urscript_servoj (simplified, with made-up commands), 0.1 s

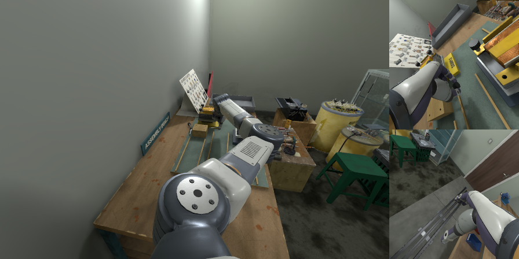R joints 97 15 -73 83 -120 94 -117, 625 1 271, 0 0 -100, 100 0 0, 96, tips 15 -12 123, 21 106 124, 4 106 125, -13 107 122, -28 104 102. L joints 77 40 91 61 -60 -56 -36, 307 881 73, -6 6 -100, -31 -95 -4, 6, tips 15 -33 124, 16 -63 126, 6 -44 67, -10 -41 59, -21 -41 53. Torso joints 666. Base. Head 83 31. Camera 61 89 551, 10 85 -52, 99 -12 0
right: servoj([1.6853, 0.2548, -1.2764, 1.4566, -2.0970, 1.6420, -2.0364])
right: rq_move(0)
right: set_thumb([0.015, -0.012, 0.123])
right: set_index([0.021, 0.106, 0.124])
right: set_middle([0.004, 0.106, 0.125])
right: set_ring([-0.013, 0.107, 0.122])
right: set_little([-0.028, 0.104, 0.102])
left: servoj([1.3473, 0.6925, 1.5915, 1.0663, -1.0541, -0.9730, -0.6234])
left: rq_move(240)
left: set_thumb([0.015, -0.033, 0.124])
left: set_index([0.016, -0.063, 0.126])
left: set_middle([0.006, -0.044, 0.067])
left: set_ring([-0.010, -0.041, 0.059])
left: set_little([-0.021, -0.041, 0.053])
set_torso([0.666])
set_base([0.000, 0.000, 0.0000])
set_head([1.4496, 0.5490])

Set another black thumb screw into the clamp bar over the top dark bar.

right: servoj([1.6852, 0.2545, -1.2766, 1.4555, -2.0971, 1.6417, -2.0370])
left: servoj([1.4175, 0.7659, 1.6592, 1.0783, -0.9448, -1.0603, -0.7085])
left: rq_move(255)
left: set_thumb([0.016, -0.040, 0.123])
left: set_index([0.016, -0.056, 0.124])
left: set_little([-0.021, -0.041, 0.054])
